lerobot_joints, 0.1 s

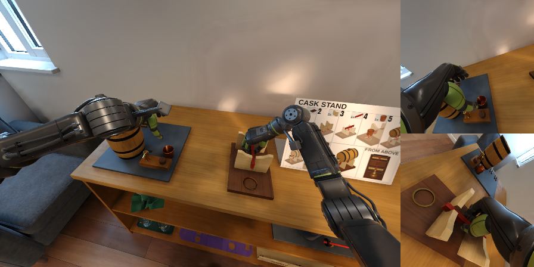R joints 48 25 -22 76 66 -94 -67, 561 -198 80, 15 -6 -99, 7 100 -5, 7, tips 16 35 125, 22 57 126, 4 57 125, -12 54 122, -27 54 109. L joints 79 52 -67 128 40 -83 81, 506 152 255, 34 -18 -92, -94 -13 -32, 73, tips 15 -3 124, 21 -91 126, 4 -90 126, -13 -91 122, -27 -89 109. Torso joints 435. Base. Head 2 41. Camera 107 4 572, 75 3 -66, 4 -100 0
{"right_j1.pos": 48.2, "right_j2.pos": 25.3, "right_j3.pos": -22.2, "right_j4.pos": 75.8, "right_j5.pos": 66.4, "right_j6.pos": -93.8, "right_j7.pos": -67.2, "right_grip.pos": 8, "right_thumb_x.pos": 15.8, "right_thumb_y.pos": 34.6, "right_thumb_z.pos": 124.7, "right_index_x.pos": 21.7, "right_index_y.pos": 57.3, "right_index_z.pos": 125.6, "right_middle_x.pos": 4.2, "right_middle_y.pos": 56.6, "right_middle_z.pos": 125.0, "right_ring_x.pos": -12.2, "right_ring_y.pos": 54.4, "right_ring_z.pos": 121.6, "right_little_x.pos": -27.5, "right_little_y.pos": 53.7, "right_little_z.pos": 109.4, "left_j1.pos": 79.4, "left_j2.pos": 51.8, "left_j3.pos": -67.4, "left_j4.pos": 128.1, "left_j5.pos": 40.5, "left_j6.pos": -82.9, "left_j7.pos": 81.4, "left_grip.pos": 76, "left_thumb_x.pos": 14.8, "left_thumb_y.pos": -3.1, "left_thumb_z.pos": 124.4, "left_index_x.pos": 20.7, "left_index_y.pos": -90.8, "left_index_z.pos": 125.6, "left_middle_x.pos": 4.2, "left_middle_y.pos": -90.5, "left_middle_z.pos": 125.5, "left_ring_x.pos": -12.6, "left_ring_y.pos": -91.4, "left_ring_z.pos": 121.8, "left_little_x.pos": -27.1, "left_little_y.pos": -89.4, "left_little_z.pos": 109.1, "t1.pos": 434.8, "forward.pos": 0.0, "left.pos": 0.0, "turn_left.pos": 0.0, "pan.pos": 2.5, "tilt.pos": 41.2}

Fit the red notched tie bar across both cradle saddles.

{"right_j1.pos": 48.1, "right_j2.pos": 25.2, "right_j3.pos": -22.2, "right_j4.pos": 75.7, "right_j5.pos": 66.5, "right_j6.pos": -93.8, "right_j7.pos": -67.3, "right_grip.pos": 10, "right_thumb_x.pos": 15.8, "right_thumb_y.pos": 32.5, "right_thumb_z.pos": 124.8, "right_index_x.pos": 21.7, "right_index_y.pos": 59.3, "right_index_z.pos": 125.6, "right_middle_x.pos": 4.3, "right_middle_y.pos": 58.6, "right_middle_z.pos": 125.0, "right_ring_x.pos": -12.1, "right_ring_y.pos": 56.4, "right_ring_z.pos": 121.6, "right_little_x.pos": -27.5, "right_little_y.pos": 56.2, "right_little_z.pos": 109.4, "left_j1.pos": 79.0, "left_j2.pos": 54.8, "left_j3.pos": -67.0, "left_j4.pos": 127.6, "left_j5.pos": 43.5, "left_j6.pos": -75.4, "left_j7.pos": 72.7, "left_grip.pos": 76, "left_thumb_x.pos": 14.8, "left_thumb_y.pos": -3.1, "left_thumb_z.pos": 124.4, "left_index_x.pos": 20.6, "left_index_y.pos": -91.4, "left_index_z.pos": 125.9, "left_middle_x.pos": 3.8, "left_middle_y.pos": -89.9, "left_middle_z.pos": 125.0, "left_ring_x.pos": -12.7, "left_ring_y.pos": -90.9, "left_ring_z.pos": 121.8, "left_little_x.pos": -28.0, "left_little_y.pos": -92.8, "left_little_z.pos": 107.7, "t1.pos": 434.7, "forward.pos": 0.0, "left.pos": 0.0, "turn_left.pos": 0.0, "pan.pos": 2.4, "tilt.pos": 41.2}
